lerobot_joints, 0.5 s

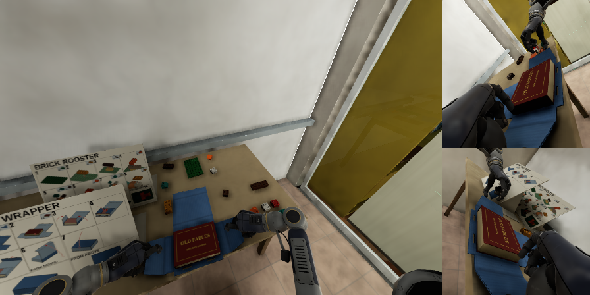R joints 3 -2 9 100 62 -93 -83, 368 -82 812, 11 40 -91, 21 89 41, 39, tips 14 9 114, 15 83 115, 6 43 74, -10 40 66, -21 39 59. L joints -5 -19 46 108 75 -93 -87, 304 226 810, 25 -33 -91, -54 73 -41, 40, tips 14 -8 114, 15 -83 114, 6 -44 74, -10 -40 66, -21 -39 60. Torso joints 569. Base. Camera 117 -6 1444, 79 -6 -61, -7 -100 0
{"right_j1.pos": 3.2, "right_j2.pos": -2.1, "right_j3.pos": 9.4, "right_j4.pos": 100.4, "right_j5.pos": 61.8, "right_j6.pos": -92.9, "right_j7.pos": -82.8, "right_grip.pos": 41, "right_thumb_x.pos": 13.9, "right_thumb_y.pos": 9.0, "right_thumb_z.pos": 113.8, "right_index_x.pos": 14.6, "right_index_y.pos": 83.0, "right_index_z.pos": 114.7, "right_middle_x.pos": 5.9, "right_middle_y.pos": 43.3, "right_middle_z.pos": 74.3, "right_ring_x.pos": -9.5, "right_ring_y.pos": 40.0, "right_ring_z.pos": 66.2, "right_little_x.pos": -21.1, "right_little_y.pos": 38.6, "right_little_z.pos": 59.4, "left_j1.pos": -4.8, "left_j2.pos": -19.5, "left_j3.pos": 45.7, "left_j4.pos": 108.1, "left_j5.pos": 75.2, "left_j6.pos": -93.4, "left_j7.pos": -87.3, "left_grip.pos": 42, "left_thumb_x.pos": 14.1, "left_thumb_y.pos": -8.4, "left_thumb_z.pos": 113.8, "left_index_x.pos": 15.4, "left_index_y.pos": -83.2, "left_index_z.pos": 114.4, "left_middle_x.pos": 6.1, "left_middle_y.pos": -43.6, "left_middle_z.pos": 74.2, "left_ring_x.pos": -9.6, "left_ring_y.pos": -40.4, "left_ring_z.pos": 66.3, "left_little_x.pos": -20.8, "left_little_y.pos": -39.4, "left_little_z.pos": 59.7, "t1.pos": 569.3, "forward.pos": 0.0, "left.pos": 0.0, "turn_left.pos": 0.0}

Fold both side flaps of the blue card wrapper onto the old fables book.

{"right_j1.pos": 2.5, "right_j2.pos": -2.6, "right_j3.pos": 8.5, "right_j4.pos": 101.5, "right_j5.pos": 62.4, "right_j6.pos": -92.1, "right_j7.pos": -81.1, "right_grip.pos": 34, "right_thumb_x.pos": 18.8, "right_thumb_y.pos": 15.4, "right_thumb_z.pos": 112.2, "right_index_x.pos": 14.6, "right_index_y.pos": 82.9, "right_index_z.pos": 114.7, "right_middle_x.pos": 6.2, "right_middle_y.pos": 43.7, "right_middle_z.pos": 75.0, "right_ring_x.pos": -9.6, "right_ring_y.pos": 40.0, "right_ring_z.pos": 66.2, "right_little_x.pos": -20.9, "right_little_y.pos": 38.2, "right_little_z.pos": 60.0, "left_j1.pos": -4.6, "left_j2.pos": -20.1, "left_j3.pos": 44.0, "left_j4.pos": 109.4, "left_j5.pos": 76.0, "left_j6.pos": -92.3, "left_j7.pos": -85.8, "left_grip.pos": 34, "left_thumb_x.pos": 19.5, "left_thumb_y.pos": -15.3, "left_thumb_z.pos": 111.4, "left_index_x.pos": 15.4, "left_index_y.pos": -83.2, "left_index_z.pos": 114.4, "left_middle_x.pos": 6.4, "left_middle_y.pos": -43.7, "left_middle_z.pos": 74.6, "left_ring_x.pos": -9.7, "left_ring_y.pos": -40.8, "left_ring_z.pos": 66.3, "left_little_x.pos": -20.6, "left_little_y.pos": -39.4, "left_little_z.pos": 59.8, "t1.pos": 568.8, "forward.pos": 0.0, "left.pos": -0.2, "turn_left.pos": 0.0}
